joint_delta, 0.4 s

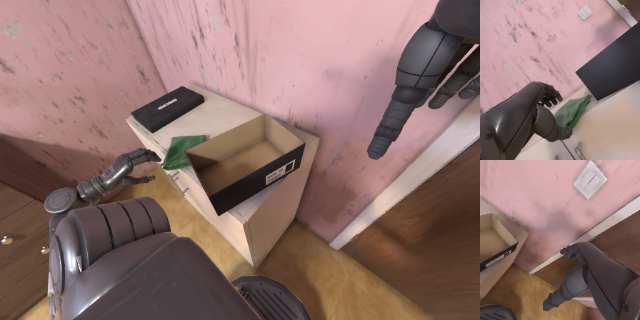R joints 141 10 -79 104 -83 100 -86, 364 52 344, 0 0 -100, 100 0 0, 96, tips 15 -12 123, 21 106 124, 4 106 125, -13 107 122, -28 104 102. L joints -33 8 85 109 125 -71 -72, 156 546 58, 76 -2 -65, -65 4 -76, 58, tips 15 -10 125, 21 -84 125, 4 -84 125, -13 -84 122, -28 -87 109. Torso joints 185. Camera 128 59 484, 42 50 -76, 68 -72 -11

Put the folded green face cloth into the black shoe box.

R499501499501499499500500 L414660493462487452561507t500504500i500496500m500496500r500496500l501498500
